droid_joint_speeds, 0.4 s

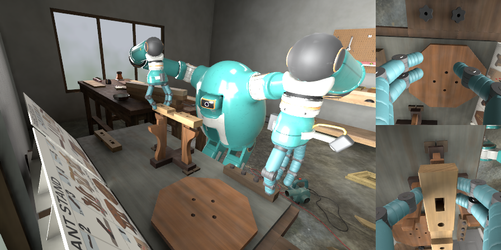R joints 117 50 -65 103 108 -92 -98, 438 -23 1030, -3 14 -99, -100 0 3, 37, tips 0 -26 144, 12 28 146, -12 28 146. L joints 102 90 -71 67 -80 99 2, 523 526 1015, 1 -1 -100, 100 0 1, 39, tips 0 28 145, 12 -28 147, -12 -28 146. Torso joints 421. Base. Camera 870 629 1248, -63 -69 -36, -75 66 5

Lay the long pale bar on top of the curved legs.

[-0.06, 0.00, -0.02, 0.05, -0.06, 0.05, 0.01, 0.82, 0.000, 0.000, 0.000, 0.000, 0.000, 0.000, 0.000, 0.000, 0.000, 0.00, 0.00, 0.00, 0.00, 0.00, 0.00, 0.00, 0.69, 0.000, 0.000, 0.000, 0.000, 0.000, 0.000, 0.000, 0.000, 0.000, 0.000, 0.000, 0.000, 0.000]
